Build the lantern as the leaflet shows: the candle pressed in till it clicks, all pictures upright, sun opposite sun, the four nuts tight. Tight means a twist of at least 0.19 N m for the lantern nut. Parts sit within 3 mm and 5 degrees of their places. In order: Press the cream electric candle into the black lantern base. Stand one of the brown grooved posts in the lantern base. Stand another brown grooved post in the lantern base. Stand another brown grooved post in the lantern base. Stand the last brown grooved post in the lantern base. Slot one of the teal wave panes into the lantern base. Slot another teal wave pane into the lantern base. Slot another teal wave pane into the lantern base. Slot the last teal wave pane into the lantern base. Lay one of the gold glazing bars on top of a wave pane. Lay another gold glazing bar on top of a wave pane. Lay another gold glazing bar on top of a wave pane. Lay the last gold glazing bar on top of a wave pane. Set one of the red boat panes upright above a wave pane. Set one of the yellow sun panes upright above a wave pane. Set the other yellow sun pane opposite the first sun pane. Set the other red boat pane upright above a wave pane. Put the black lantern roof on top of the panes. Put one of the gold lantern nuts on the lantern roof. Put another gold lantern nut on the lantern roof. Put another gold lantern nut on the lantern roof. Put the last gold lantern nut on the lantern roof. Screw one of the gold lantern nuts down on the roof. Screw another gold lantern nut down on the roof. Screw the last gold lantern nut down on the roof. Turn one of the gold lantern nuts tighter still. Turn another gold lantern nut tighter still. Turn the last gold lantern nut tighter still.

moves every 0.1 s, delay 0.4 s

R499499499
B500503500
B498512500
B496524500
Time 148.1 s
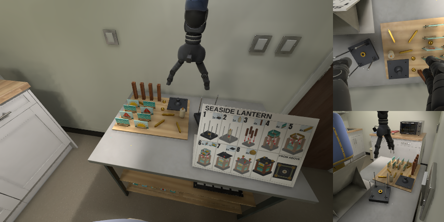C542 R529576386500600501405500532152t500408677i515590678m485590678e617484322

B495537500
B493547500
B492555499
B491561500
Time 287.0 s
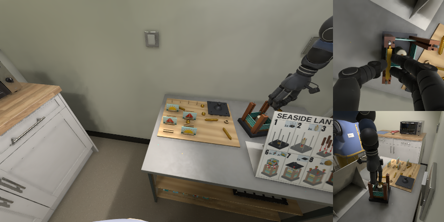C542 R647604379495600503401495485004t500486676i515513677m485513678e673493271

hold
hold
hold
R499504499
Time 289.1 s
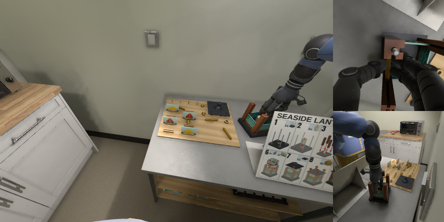C542 R648622379495600500401495485005t500486676i515513677m485513678e674503277

Rm500502500
hold
R499495500t500499500
R499490500i500501500m500501500
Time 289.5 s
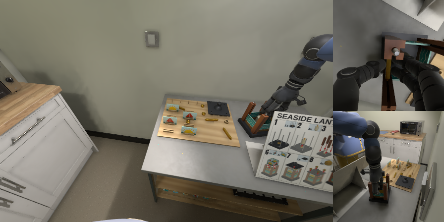C542 R648622379495600500401495485012t500482677i515517678m485516678e674503277

R499480499
R499469499
R498460499500501501500
R498457499e494482495
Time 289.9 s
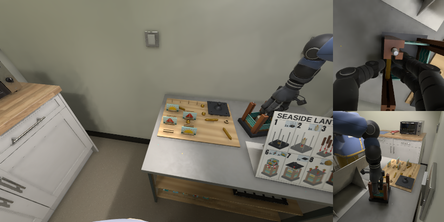C542 R647621379495600500401495485014t500481677i515517678m485518678e674502276

R494459499500500500500e493480496
R484466497500499499500
R469476492
R454484488500498499500
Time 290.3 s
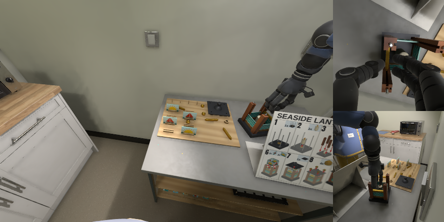C542 R647606379494600501401494485015t500481677i515518678m485518678e673496273

R444492485500498498500e492492506
R440500484500498498500e490494511
R439508484499498499500e491498514
R441515484499498500500e492504517
